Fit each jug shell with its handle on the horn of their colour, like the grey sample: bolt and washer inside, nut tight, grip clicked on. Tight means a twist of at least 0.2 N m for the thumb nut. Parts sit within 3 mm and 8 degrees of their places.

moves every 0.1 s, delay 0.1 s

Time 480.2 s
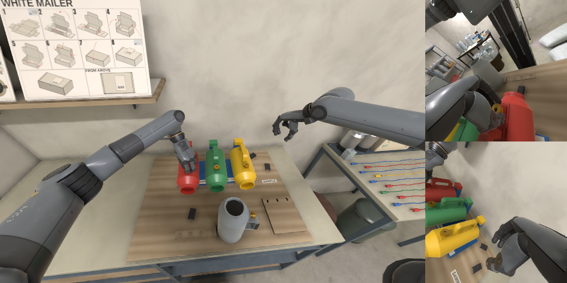C541 R577598369500600500449500586032t517523624i526571624m506571625r487540567e624538266 L474631352500600501429500571020t518473623i525436624m506435625r487459563e419577293 E495541

L499500499500457501500t500501500i500497500m500497500
L499500499500448500500t500502500i500497500m500497500e457508469
L500500499501445500500
L500500498501446500500i500500499
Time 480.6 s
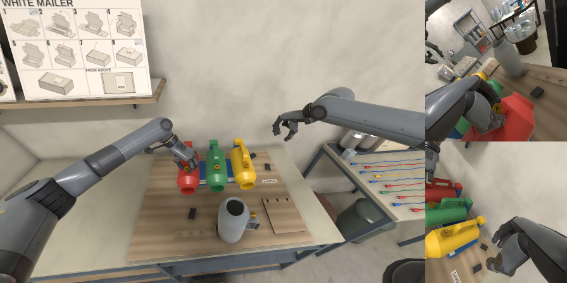C541 R577598369500600500449500586032t517523624i526571624m506571625r487540567e624538266 L474631352499600500400499507026t518474623i525433624m506431625r487459563e404580281 E495541

L501500498501447500500t499501500i500499500r500500501
L501500499501453499500t499495500i500503500m500506499r500501503e482511473
L502500500501463498500t499495500i500502501m500506500
L501500501501480499500i500503501r500500502
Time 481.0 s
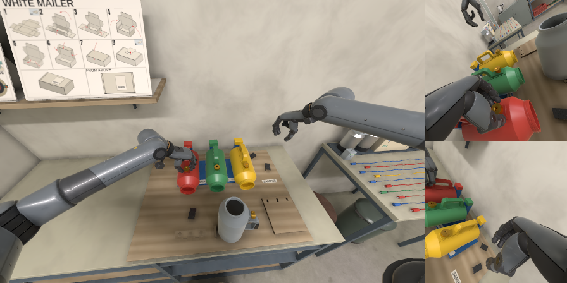C541 R577597369500600500449500586032t517523624i526571624m506571625r487540567e624538266 L474631352500600500418500443021t517472624i525435624m506435625r487460566e395584270 E495541

L500500500500503500500t500501500m500501500
L499501500500525501500t502482495i499507498m500508496r500500499
L499501501500541501500t504465485i499515494m500517492r500500497
L500500500499549500500t505461481i499518492m500519490
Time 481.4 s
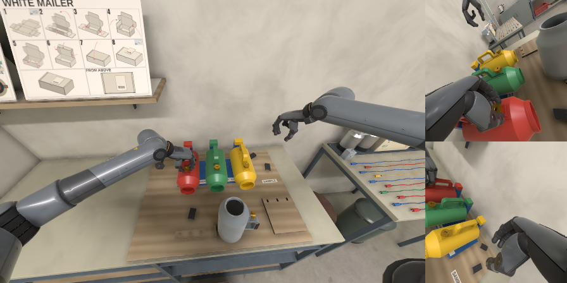C541 R577597369500600500449500586032t517523624i526571624m506571625r487540567e624538266 L474631352499600501405499468016t518469623i525436624m506436624r487460565e397581274 E495541

L501499500499553499500t504466484i499517493m500517492r500500497
L501499500499555499500t504467485i499518494m500518492r500500497
L501499500500556500500t503469486i499517494m500517492
L502499500500551500500t503472488i499515495m500516493r500500497
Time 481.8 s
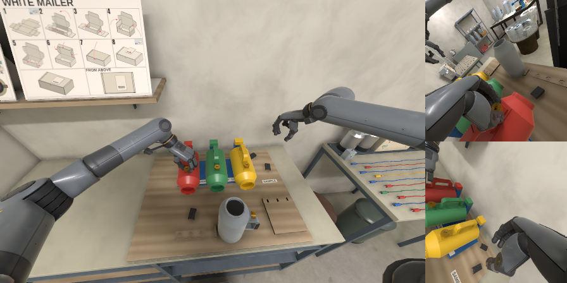C541 R577597369500600500449500586032t517523624i526571624m506571625r487540567e624538266 L474631352500600501411499545016t518468623i525436624m506436624r487460561e412578288 E495541

L502499500499540500500t502476491i499512496m500514495
L501499499499527501500t501479493i499510497m500512496r500499497
L501499499500513501500t501482494i499509497m500511496
Lt501484495i499508498m500509496r500499498
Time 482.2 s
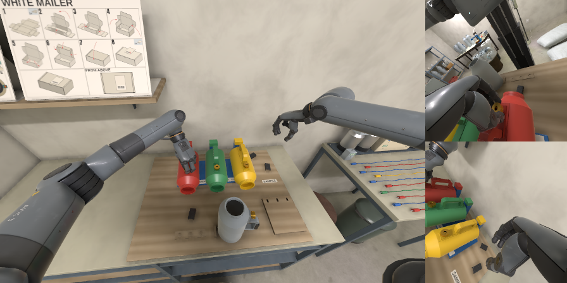C541 R577598369500600500449500586032t517523624i526571624m506571625r487540567e624538266 L474631352500600501437500578016t517469623i525436624m506436625r487459558e422576294 E495541

Lt501486496i499507498r500499499
Lt500487496i500506498m500508496r500499499
Lt500492498i500504499m500504498
Lt500498500i500501500m500501500r500501500
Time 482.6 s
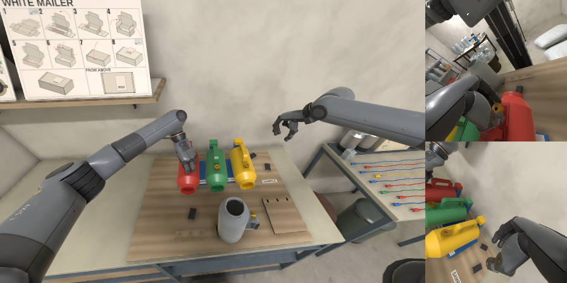C541 R577597369500600500449500586032t517523624i526571624m506571625r487540567e624538266 L474631352500600501437499578018t517471623i525436624m506436625r487458557e422576295 E495541

Lt500501500i500499500m500499500
Li500498500m500498500
L500500499t500501500i500498500m500498500
Lt500501500i500497500m500497500
Lt500503499m500497500
Li500499500
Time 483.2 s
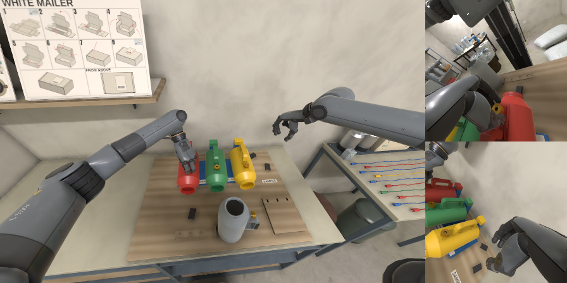C541 R577597369500600500449500586032t517523624i526571624m506571625r487540567e624538266 L474631352500600501437499578024t517473624i525433625m506433625r487459557e422576295 E495541

hold
hold
L500500500500492500500t500500501m500499500r500500504
L500500500500471500500i500499500r500501505
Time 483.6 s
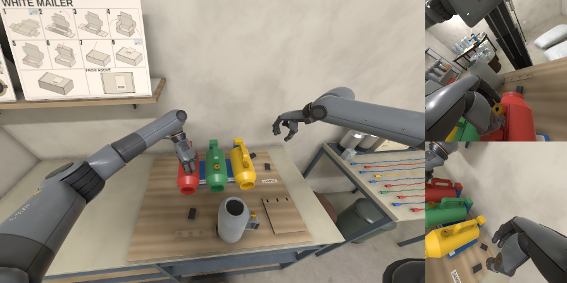C541 R577597369500600500449500586032t517523624i526571624m506571625r487540567e624538266 L474631352500600501436499577027t517475623i525432625m506431625r487459557e421576294 E495541

L500500499500454500500r500501506e459509474
L499500498500447500500r500500505
L499499499500446499500r500500503
L500499499501445499500r500500502
